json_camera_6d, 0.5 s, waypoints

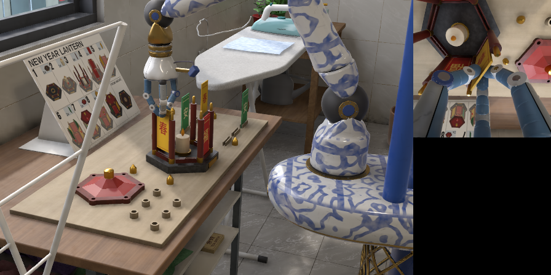R -115 -69 1563, 0 93 37, -77 24 -59, 1, tips 0 -10 147, 6 4 146, -6 4 146. Base. Camera 671, 3 -93 -36
{"arm": {"position": [-0.115, -0.069, 1.563], "rotation": [0.638, 0.286, -0.715, -0.770, 0.238, -0.592], "gripper": 0.001, "thumb": [0.000, -0.010, 0.147], "index": [0.006, 0.004, 0.146], "middle": [-0.006, 0.004, 0.146]}, "base": [0.000, 0.000, 0.000]}

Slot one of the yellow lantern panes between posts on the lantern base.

{"arm": {"position": [-0.116, -0.056, 1.567], "rotation": [0.638, 0.283, -0.716, -0.770, 0.244, -0.590], "gripper": 0.000, "thumb": [0.000, -0.003, 0.143], "index": [-0.001, -0.001, 0.142], "middle": [0.001, -0.001, 0.142]}, "base": [0.000, 0.000, 0.000]}
